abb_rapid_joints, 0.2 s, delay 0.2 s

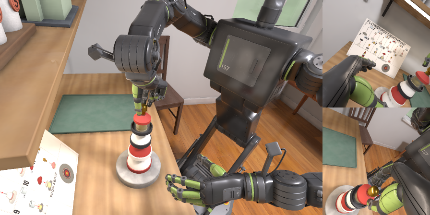R joints 113 -6 -130 48 -38 115 12, 485 -56 301, 1 -1 -100, -87 -49 0, 36, tips 15 21 124, 24 72 126, 6 72 126, -10 40 66, -22 39 59. L joints 58 68 -81 111 137 -8 9, 480 138 222, -1 -93 -37, -100 1 0, 96, tips 15 12 123, 21 -106 124, 4 -106 125, -13 -107 122, -28 -104 102. Torso joints 474. Base. Camera 756 286 625, -57 -57 -59, -76 64 12
T_ROB_R: MoveAbsJ [112.8,-6.1,-129.6,47.5,-37.7,114.9,12.1], vmax, fine, tool0;
T_ROB_R: g_MoveTo 36.3;
T_ROB_R: Set_thumb [14.8,21.0,124.4];
T_ROB_R: Set_index [24.0,72.5,125.8];
T_ROB_R: Set_middle [6.0,72.1,125.7];
T_ROB_R: Set_ring [-9.6,40.4,66.2];
T_ROB_R: Set_little [-21.6,39.1,59.5];
T_ROB_L: MoveAbsJ [58.3,67.9,-80.5,110.8,136.9,-7.6,9.2], vmax, fine, tool0;
T_ROB_L: g_MoveTo 96.0;
T_ROB_L: Set_thumb [15.1,12.0,123.1];
T_ROB_L: Set_index [21.1,-105.7,124.2];
T_ROB_L: Set_middle [4.0,-106.2,125.3];
T_ROB_L: Set_ring [-12.5,-106.9,121.5];
T_ROB_L: Set_little [-28.1,-104.4,102.2];
Set_torso [473.8];
Set_base [0.0,0.0,0.0];

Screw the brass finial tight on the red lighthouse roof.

T_ROB_R: MoveAbsJ [113.5,-1.6,-115.0,68.0,-69.5,113.2,-17.7], vmax, fine, tool0;
T_ROB_R: g_MoveTo 36.6;
T_ROB_R: Set_thumb [14.7,21.1,124.4];
T_ROB_R: Set_index [24.0,72.4,125.8];
T_ROB_R: Set_middle [6.0,72.0,125.7];
T_ROB_R: Set_ring [-9.7,40.0,65.7];
T_ROB_R: Set_little [-21.2,39.2,58.7];
T_ROB_L: MoveAbsJ [61.9,63.0,-87.8,110.1,134.5,-1.6,11.1], vmax, fine, tool0;
Set_base [0.2,-0.1,0.0];
